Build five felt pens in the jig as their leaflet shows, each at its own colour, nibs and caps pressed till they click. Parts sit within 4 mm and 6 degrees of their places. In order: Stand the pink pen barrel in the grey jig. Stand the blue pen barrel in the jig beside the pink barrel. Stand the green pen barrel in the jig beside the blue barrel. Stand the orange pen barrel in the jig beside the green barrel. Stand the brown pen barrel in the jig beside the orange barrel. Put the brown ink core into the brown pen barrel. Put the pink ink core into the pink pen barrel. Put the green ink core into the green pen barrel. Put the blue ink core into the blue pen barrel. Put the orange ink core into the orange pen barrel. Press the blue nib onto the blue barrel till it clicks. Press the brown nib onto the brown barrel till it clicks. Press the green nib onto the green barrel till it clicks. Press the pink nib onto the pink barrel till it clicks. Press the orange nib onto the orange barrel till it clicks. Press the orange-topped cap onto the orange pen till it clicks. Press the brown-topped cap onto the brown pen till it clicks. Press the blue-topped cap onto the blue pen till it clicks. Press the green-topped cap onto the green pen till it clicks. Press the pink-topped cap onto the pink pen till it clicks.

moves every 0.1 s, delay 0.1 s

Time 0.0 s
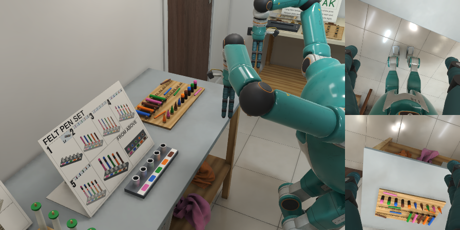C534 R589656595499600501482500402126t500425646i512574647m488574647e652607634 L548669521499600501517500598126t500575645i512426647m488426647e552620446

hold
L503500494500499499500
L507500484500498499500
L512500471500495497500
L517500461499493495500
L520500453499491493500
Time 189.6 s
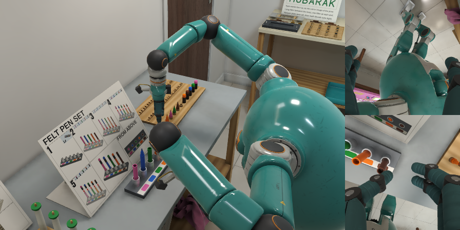C534 R484683525499600502496498600027t500477646i512521646m488521647e536616577 L513669409538591514466500594126t500575645i512426647m488426647e536631344

R518513558499478500500e538512539
R519513558499479500500e541511535
R519513558500480499500e540512530
R518514558500481499500e540513526
R517514557500483499500e538514522
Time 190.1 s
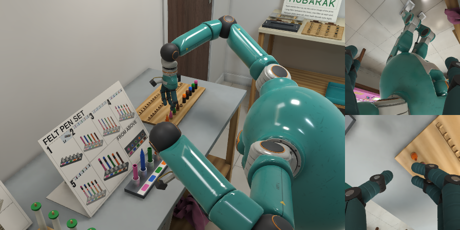C534 R495691557499600501458499591027t500477646i512521646m488521647e557624598 L513669409538591514466500594126t500575645i512426647m488426647e536631344

R516514552500486499500e533511516
R513513544500489500500e527508511
R510513531500493500500e519506507
R507513521500496500500
R503508510
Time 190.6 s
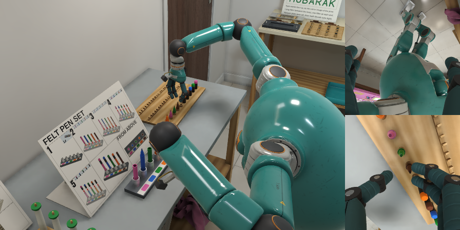C534 R504698583500600500438500578027t500477646i512521646m488521647e574629606 L513669409538591514466500594126t500575645i512426647m488426647e536631344

R500503503500499500500
hold
hold
R500507500
R500515501
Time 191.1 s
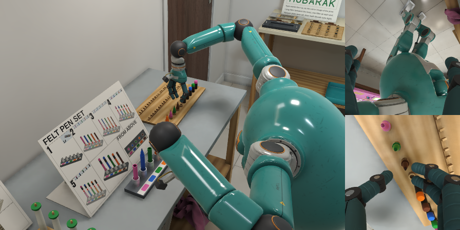C534 R505700585500600500436500577027t500477646i512521646m488521647e575630606 L513669409538591514466500594126t500575645i512426647m488426647e536631344

R500521501
R500522500
R500519500
R500515500
R500508500
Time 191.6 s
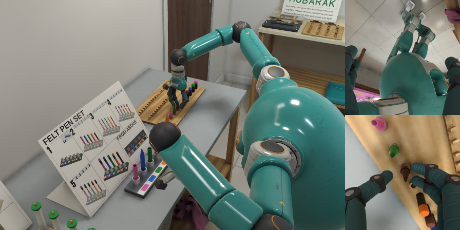C534 R505710586500600500436500577027t500477646i512521646m488521647e573633607 L513669409538591514466500594126t500575645i512426647m488426647e536631344

hold
R500500500
Rt500504500i500497501m500495500
Rt500505500i500496501m500494500
Rt500505500i500496500m500494499
Rt500505500i500494500m500494500
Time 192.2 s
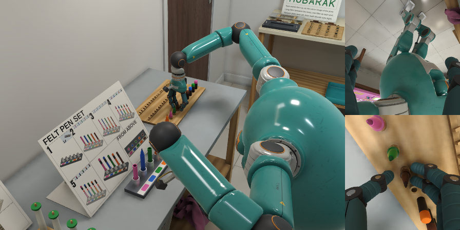C534 R505713586500600500436500577022t500480646i512519647m488518647e573634607 L513669409538591514466500594126t500575645i512426647m488426647e536631344

Rt500505500i500494500m500494500
Rt500505500i500495500m500495500
Rt500505500i500495500m500500499
Rt500502499i500498499m500497499
Rt500506497i500495497m500493497
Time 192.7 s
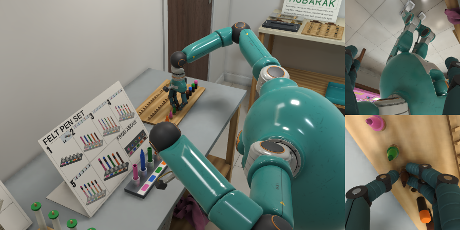C534 R504713586500600500436500577009t500487646i512513647m488513647e573634607 L513669409538591514466500594126t500575645i512426647m488426647e536631344

Rt500510495i500492496m500489496
Rt500510495
Rt500510495i500493497m500490496
Ri500492497
Rt500510496m500489496
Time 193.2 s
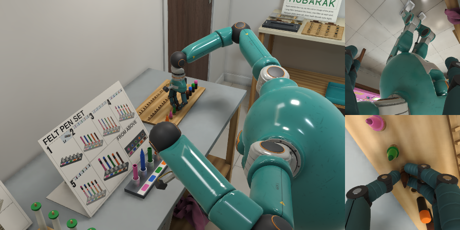C534 R505713586500600500436500577005t500489644i512511646m488511646e573634607 L513669409538591514466500594126t500575645i512426647m488426647e536631344

Ri500491497
Rt500511496m500488496
Rt500511495m500488495
hold
Ri500491496
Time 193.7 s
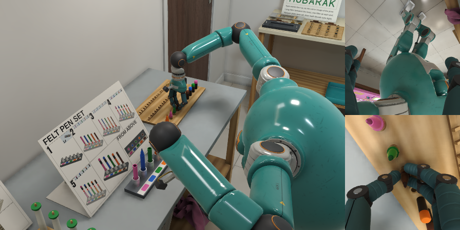C534 R505713586500600500436500577004t500489644i512510646m488511646e573634607 L513669409538591514466500594126t500575645i512426647m488426647e536631344

R500499500
R500494500
R500487499t500512494i500490496m500487494
R499480498
R498476494t500513494
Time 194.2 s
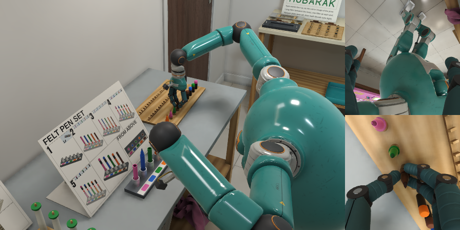C534 R504709586500600500436500577004t500489644i512510646m488511646e574633607 L513669409538591514466500594126t500575645i512426647m488426647e536631344

R496474480501502499500t500514493i500489495m500486494
R492474465501504499500e483487492
R489477453500507499500t500515493e473485487
R487482446500509499500
R487486443500510499500
